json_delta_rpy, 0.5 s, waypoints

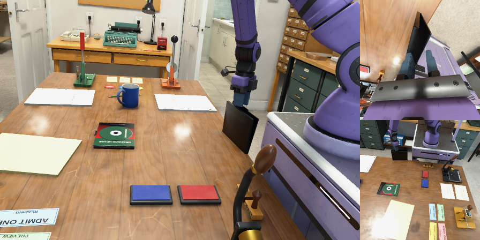R 361 -473 149, -3 4 -100, -76 -65 0, 28. Camera 769 551 499, -16 -91 -38, -99 13 10

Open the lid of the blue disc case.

{"arm": {"position": {"x": -2.5, "y": 6.2, "z": 0.2}, "rotation": {"roll": 0.8, "pitch": -4.9, "yaw": -20.6}, "grip": 0.21}}
